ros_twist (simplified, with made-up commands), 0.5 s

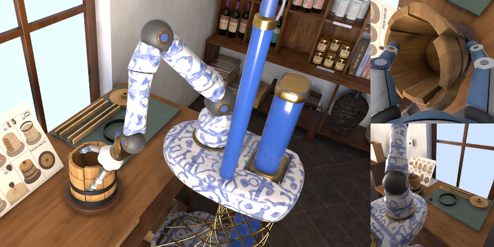R 366 308 143, 61 0 -79, -79 1 -61, 141, tips 0 -78 147, 69 40 146, -68 40 146. Base. Camera -248 978 1049, 32 -73 -61, -88 -47 10

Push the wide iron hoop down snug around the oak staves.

twist: {linear: {x: 0.012, y: -0.001, z: -0.031}, angular: {x: 0.00, y: -0.06, z: 0.00}}
gripper: {position: 0.140}
thumb: {thumb_x: 0.000, thumb_y: 0.000, thumb_z: 0.000}
index: {index_x: -0.008, index_y: -0.005, index_z: 0.003}
middle: {middle_x: 0.006, middle_y: -0.005, middle_z: 0.003}
cmd_vel: {linear: {x: 0.000, y: 0.000}, angular: {z: 0.000}}
